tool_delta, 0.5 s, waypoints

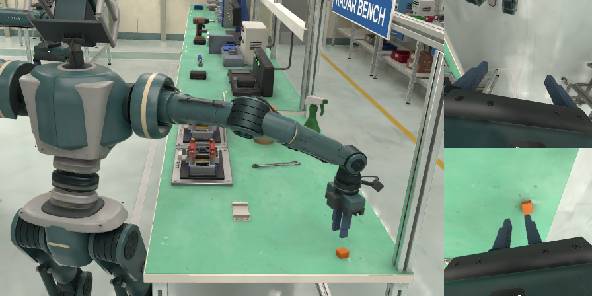R 342 698 1114, -1 100 1, 36 1 -93, 26. L -565 457 1639, 0 100 0, -97 0 22, 110. Base. Camera 1619, 1 39 92, 100 -3 0

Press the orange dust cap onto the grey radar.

R502512519499501501510 L500500500 B500500500
